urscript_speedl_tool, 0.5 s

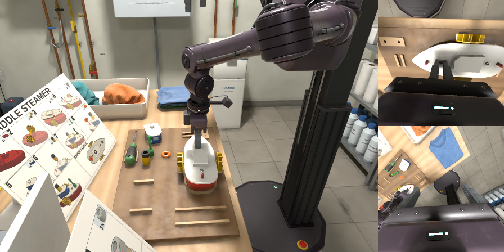R 25 178 1105, 0 100 0, 47 0 88, 110. L 28 533 742, -1 100 0, 0 0 -100, 9. Base. Camera 615, 0 53 85, 100 0 0

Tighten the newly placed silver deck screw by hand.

speedl(in_tool([0.001, 0.001, 0.000, 0.00, 0.00, 0.00]), a=5) # right
rq_move(0) # right
speedl(in_tool([-0.002, -0.001, 0.001, 0.00, 0.00, 1.96]), a=5) # left
rq_move(255) # left
set_base([0.000, 0.000, 0.000])
